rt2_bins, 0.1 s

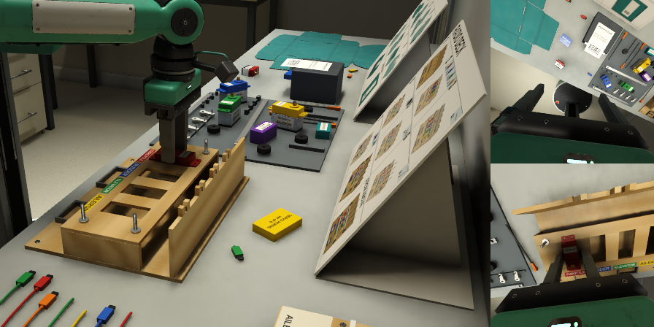R 426 -491 69, -2 0 -100, -29 -96 0, 38. L 562 110 319, 0 0 -100, 0 -100 0, 110. Base. Camera 526 -1298 431, 2 90 -43, 100 0 3

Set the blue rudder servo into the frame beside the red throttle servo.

0 128 128 134 128 128 128 166 128 128 128 128 128 128 0 128 128 128
